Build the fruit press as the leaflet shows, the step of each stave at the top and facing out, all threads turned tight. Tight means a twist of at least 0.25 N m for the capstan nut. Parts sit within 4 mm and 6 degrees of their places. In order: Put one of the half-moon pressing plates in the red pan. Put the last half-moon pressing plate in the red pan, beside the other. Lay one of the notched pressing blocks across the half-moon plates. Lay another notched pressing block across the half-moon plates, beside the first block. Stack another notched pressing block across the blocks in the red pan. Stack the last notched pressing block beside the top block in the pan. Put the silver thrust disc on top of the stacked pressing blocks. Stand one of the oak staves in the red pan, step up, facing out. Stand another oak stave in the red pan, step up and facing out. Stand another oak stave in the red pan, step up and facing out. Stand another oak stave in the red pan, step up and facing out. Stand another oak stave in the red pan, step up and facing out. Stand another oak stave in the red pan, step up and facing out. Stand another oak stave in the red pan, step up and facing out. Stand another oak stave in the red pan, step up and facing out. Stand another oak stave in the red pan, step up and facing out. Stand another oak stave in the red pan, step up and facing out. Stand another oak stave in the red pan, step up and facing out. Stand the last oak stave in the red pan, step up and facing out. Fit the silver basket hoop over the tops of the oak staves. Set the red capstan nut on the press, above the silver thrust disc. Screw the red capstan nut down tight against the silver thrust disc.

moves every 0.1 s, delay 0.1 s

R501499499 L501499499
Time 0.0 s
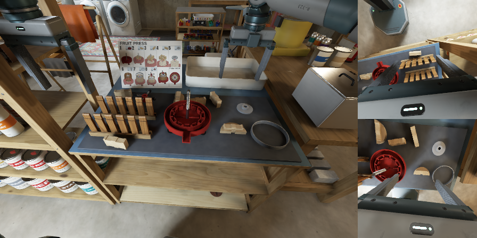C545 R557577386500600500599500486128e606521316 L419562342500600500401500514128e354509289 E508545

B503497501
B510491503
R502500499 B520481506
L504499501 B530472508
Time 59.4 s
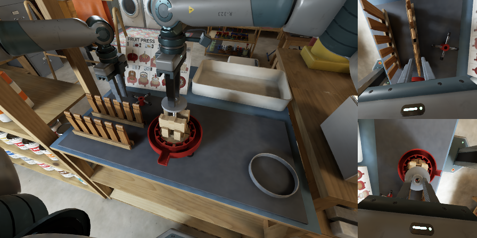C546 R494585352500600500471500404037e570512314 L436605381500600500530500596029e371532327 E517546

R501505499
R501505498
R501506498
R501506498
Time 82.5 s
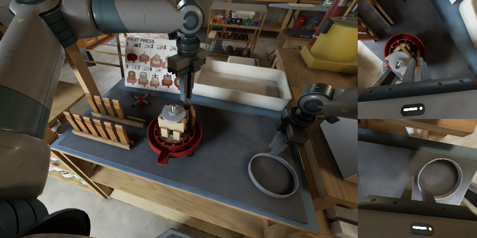C546 R593633333500600501471501404024e647540272 L504591366500600500573500568016e420523351 E517546

L432500516500486500500e444508484
L427507517500484500500e443512482
L426513517500483500500e442515479
L426516517500483501500e445517478
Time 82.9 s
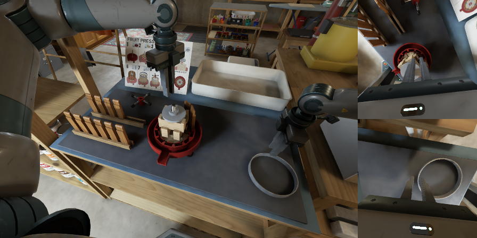C546 R593633333500600501471501404024e648540272 L486589370501600500564499577016e404524346 E517546

L426518516500483501500e447518476
L426519516500483501513e450519475
L426519515500483500500e452519473
L426519515500483500500
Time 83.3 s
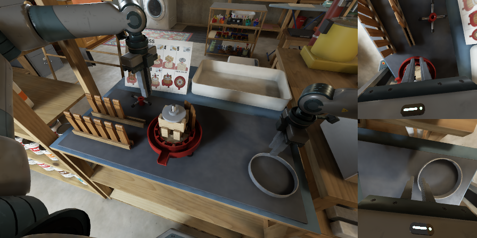C546 R593633333500600501471501404024e648540272 L460595377500600500547500588029e382531337 E517546

L426519516500484500500
L428519515500486501500
L432517515
L444514512500495501500
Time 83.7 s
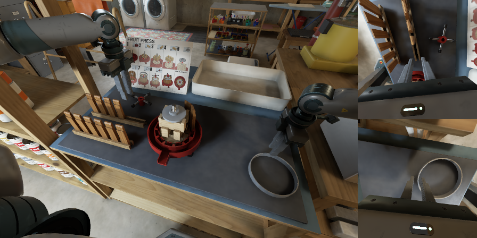C546 R593633333500600501471501404024e648540272 L438602382501600500532500595029e370537328 E517546

L463508507
Le494501494
hold
hold
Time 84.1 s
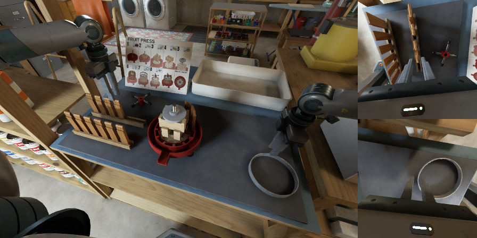C546 R593633333500600501471501404024e648540272 L426605384501600500529500596029e366539324 E517546

hold
hold
L501506499
L502513499
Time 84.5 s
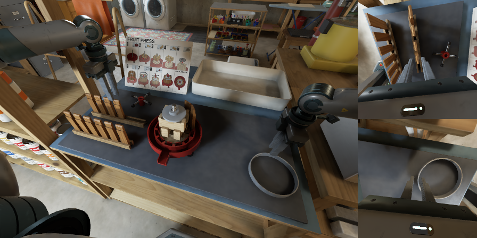C546 R593633333500600501471501404024e648540272 L426604384500600500529500596029e365538324 E517546

L502520499501499500500
L502521499
L501515499
L501508499500500500471
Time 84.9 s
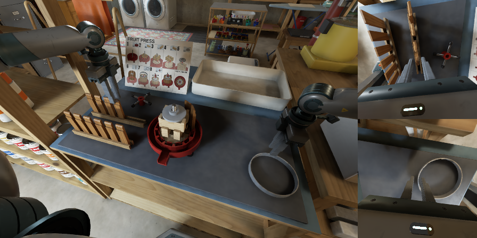C546 R593633333500600501471501404024e648540272 L426609384500600500528500596029e365540324 E517546

hold
hold
hold
L500498499
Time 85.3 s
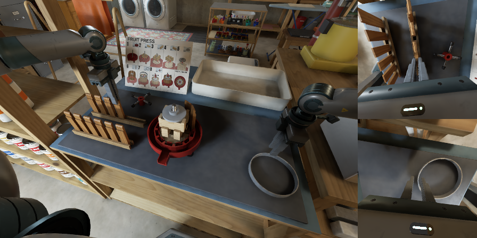C546 R593633333500600501471501404024e648540272 L427612385500600500528500596008e366541325 E517546

L500488499
L501477499500499500500
L502468499501493500500
L504465498501486500500
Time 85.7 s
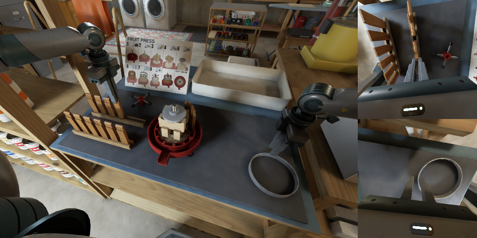C546 R593633333500600501471501404024e648540272 L427608384500600500528500596008e366540324 E517546

L509466497501476500500e507484504
L515467496500468500500
L523470495500461500500
L530472495500456500500
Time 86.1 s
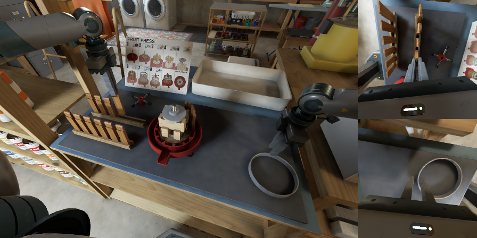C546 R593633333500600501471501404024e648540272 L429598384500600501503499600008e367536325 E517546

L536475495500452500500
L539478495500451500500e526480518
L542482495500450500500
L543486494500450499500
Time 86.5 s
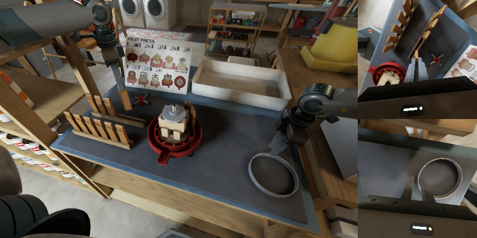C546 R593633333500600501471501404024e648540272 L441590383499600501449499586008e374529330 E517546

L544489494500450499500
L544492494500450499500
L544493494500450499500e533484518
L545495494500450500500
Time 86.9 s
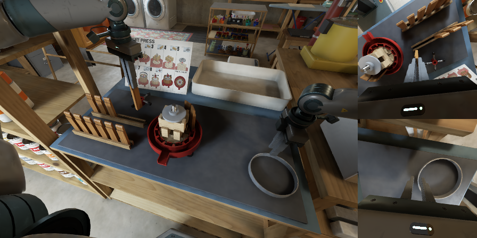C546 R593633333500600501471501404024e648540272 L453588382500600501416499554008e381526334 E517546

L545496493500450499500
L545497492500450499500
L545499491500450499500e535485514
L544500490500450499500
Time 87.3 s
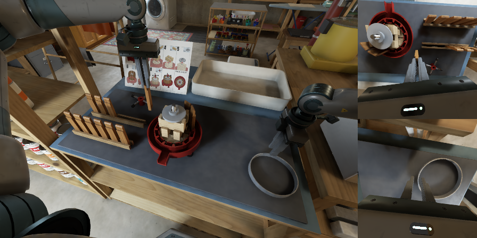C546 R593633333500600501471501404024e648540272 L467587380500600500400500504008e390521339 E517546

L544501489500450500500
L544502488501450500500
L542503487500451500500
L541505486501452499500
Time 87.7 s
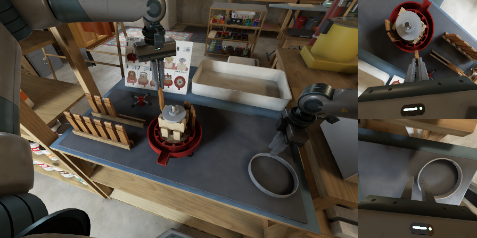C546 R593633333500600501471501404024e648540272 L481588377499600500412499453008e401516343 E517546

L539505485500453499500e534488507
L537506485501454499500
L534506485500458499500
L529506486500464499500
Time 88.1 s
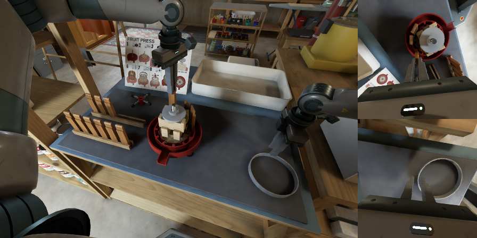C546 R593633333500600501471501404024e648540272 L493589373500600500445500416008e411512345 E517546

L519504490500475499500
L510502494
hold
hold
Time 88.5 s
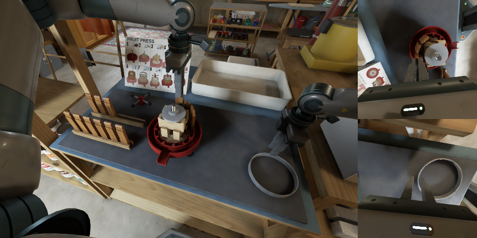C546 R593633333500600501471501404024e648540272 L499591370500600500470500405008e418510346 E517546

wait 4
L499500499
L499501499500500501500
L499504499
L499505500
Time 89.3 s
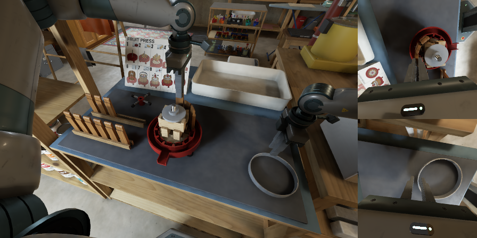C546 R593633333500600501471501404024e648540272 L499591370500600500470500405008e418510346 E517546

L499507500
L499507499
L499507499
L499507499
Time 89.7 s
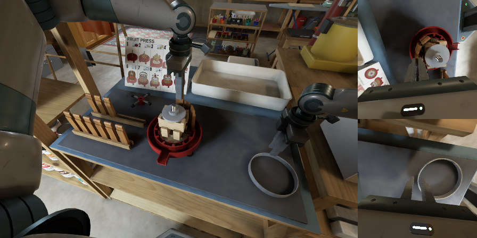C546 R593633333500600501471501404024e648540272 L499594370500600500470500405008e419511347 E517546

L499507499
L499507499
L499507499
L499507499
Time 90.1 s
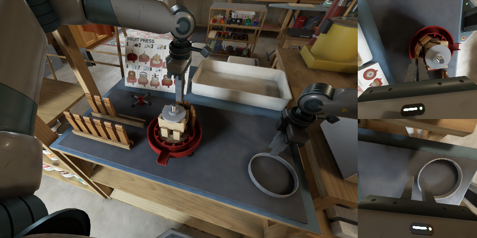C546 R593633333500600501471501404024e648540272 L499596370500600500470500405008e419513347 E517546

L499507499
L499505499
L499503499
hold
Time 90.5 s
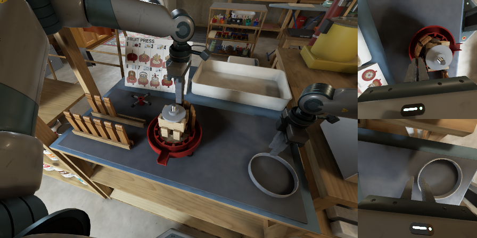C546 R593633333500600501471501404024e648540272 L499598370500600500470500405008e419514348 E517546

hold
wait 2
L499500499500500500510
L499500499500500500508
hold
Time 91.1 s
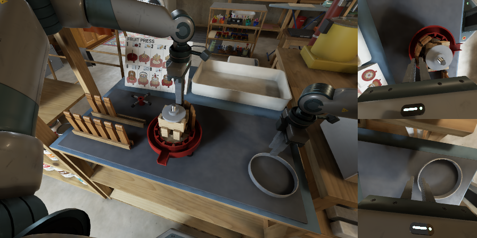C546 R593633333500600501471501404024e648540272 L499598370500600500470500405018e419514348 E517546

hold
L499494499
L499484499e502491497
L496475500
L490470501
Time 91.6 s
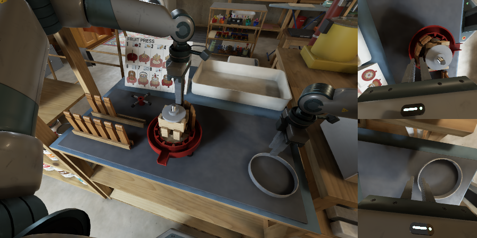C546 R593633333500600501471501404024e648540272 L499597370500600500470500405016e418512347 E517546

L479473503
L464479507
L451487510
L439496512500499500500
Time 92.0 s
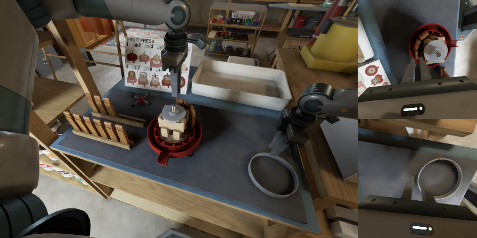C546 R593633333500600501471501404024e647540272 L494589371500600500470500405016e414510345 E517546

L433504513e447513484
L430510513e449515483
L430513514e451517482
L431515513e452520481
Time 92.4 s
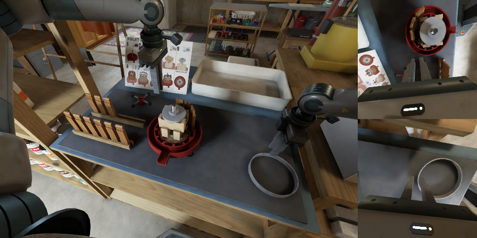C546 R593633333500600501471501404024e648540272 L475589375500600500471500404016e398513340 E517546

L431516513e454522480
L431517513e456523479
L431517513500500500513e459523478
L431517513e462523478
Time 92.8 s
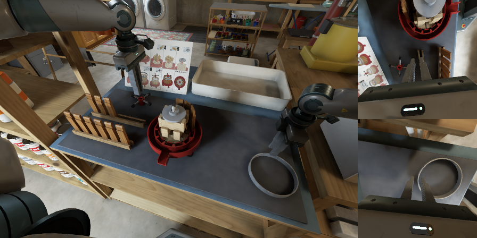C546 R593633333500600501471501404024e648540272 L452595380500600500471500404018e379522332 E517546

L431516513e465523478
L431516513e468521478
L433515512e472519479
L436515511e476517481
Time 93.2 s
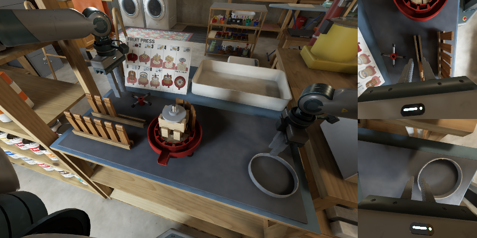C546 R593633333500600501471501404024e648540272 L433600384501600500471500404029e370527326 E517546

L448511509
L466507505
hold
hold
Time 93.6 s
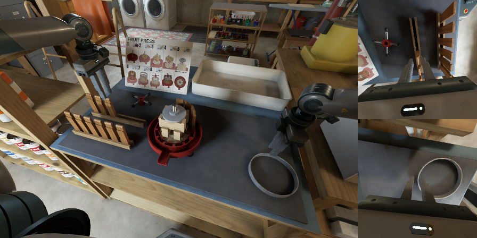C546 R593633333500600501471501404024e648540272 L415604388501600500471500404029e363532320 E517546

hold
hold
hold
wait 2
L502498499
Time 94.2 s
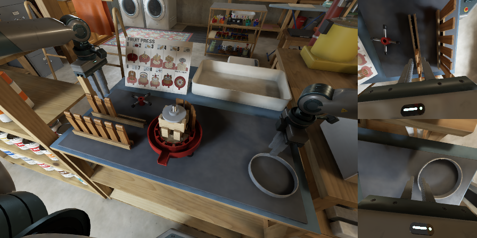C546 R593633333500600501471501404024e648540272 L414605388500600500471500404029e363532319 E517546

hold
hold
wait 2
L501506499
L502514499
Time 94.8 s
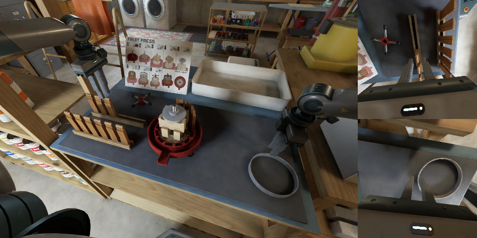C546 R593633333500600501471501404024e648540272 L415605388500600500471500404029e363532320 E517546

L502520500
L502521500500499500500
L501515500
L501509499500499500471
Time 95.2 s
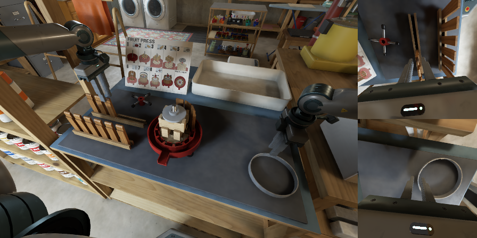C546 R593633333500600501471501404024e648540272 L415610388500600500471500404029e363534320 E517546

L501503499500500500500
hold
hold
L500498499
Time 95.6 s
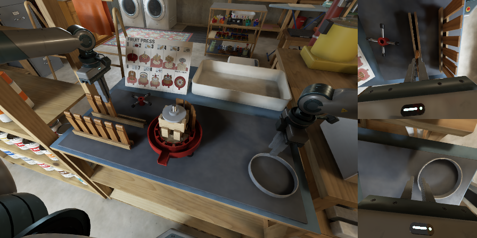C546 R593633333500600501471501404024e648540272 L415612388500600500471500404008e363534321 E517546

L500488499
L500477498500501500500
L502467498500506500500
L506463497500513500500e505485501
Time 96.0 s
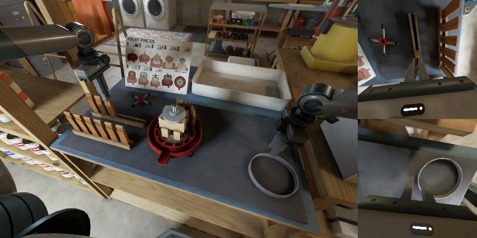C546 R593633333500600501471501404024e648540272 L415609388500600500471500404008e363534321 E517546

L513463496500523500500
L522464495500532500500
L532467493500540500500
L540472491500545500500
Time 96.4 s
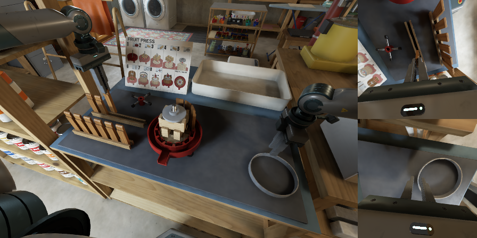C546 R593633333500600501471501404024e648540272 L420596387500600500444500417008e366528322 E517546

L547477489500548500500e523484518
L550482488500549500500e525485519
L552486488500549500500e527485520
L553490488500549500500
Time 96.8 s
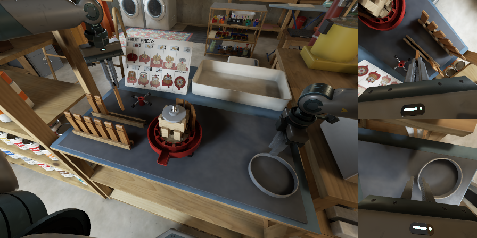C546 R593633333500600501471501404024e648540272 L435590384500600500410500456008e372524327 E517546

L553492488500549500500
L553493488500549500500
L553494487500550500500e533493522
L554495487500550500500e534492521
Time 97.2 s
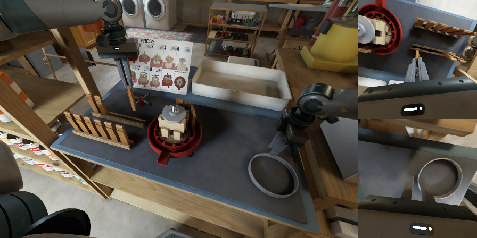C546 R593633333500600501471501404024e648540272 L449589381499600500400499500008e379522331 E517546

L554497486500549500500e535493521
L554498486500549499500e536496521
L553499485500549499500e537498521
L552501485500549499500e538500520
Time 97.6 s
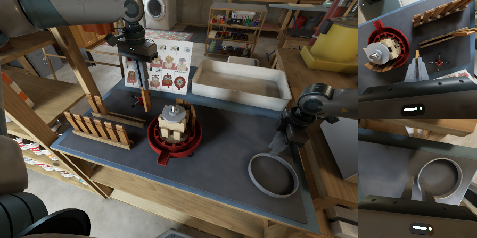C546 R593633333500600501471501404024e648540272 L468588377500600500417500556008e391519339 E517546

L551503484500549500500e539501520
L550505483500548500500e539503519
L546507484500544500500e537503517
L540507485500539499500
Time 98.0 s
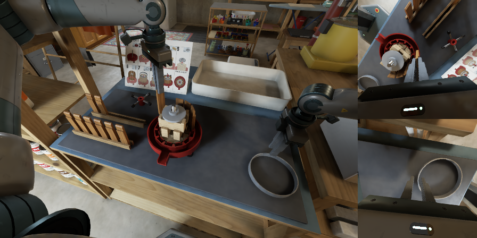C546 R593633333500600501471501404024e648540272 L483589372500600500456500590008e403519345 E517546

L527506489500527499500
hold
hold
hold
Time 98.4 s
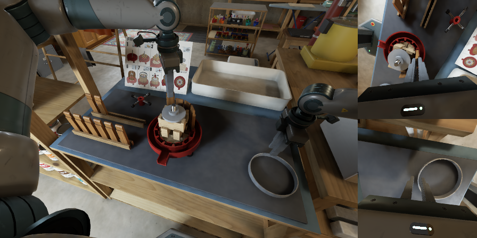C546 R593633333500600501471501404024e648540272 L490591370500600500478500597008e408520347 E517546

hold
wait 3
L498500499
hold
hold
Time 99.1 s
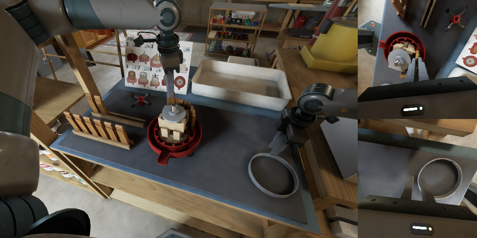C546 R593633333500600501471501404024e648540272 L490591370500600500478500598008e408520347 E517546

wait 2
L499500500
L498502500500501500500
L498504501
L498505500
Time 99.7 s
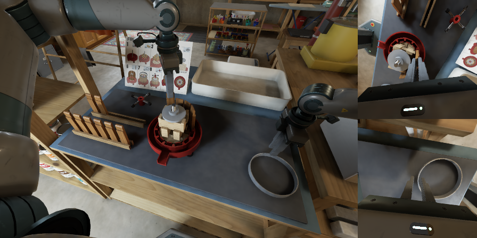C546 R593633333500600501471501404024e648540272 L489592370500600500478500598008e407521347 E517546

L499506500
L499507499
L499507499
L500507499
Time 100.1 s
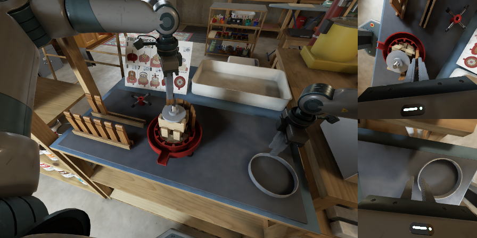C546 R593633333500600501471501404024e648540272 L489594370500600500479500598008e407522347 E517546

L500507499
L500507499
L499507499
L499507499
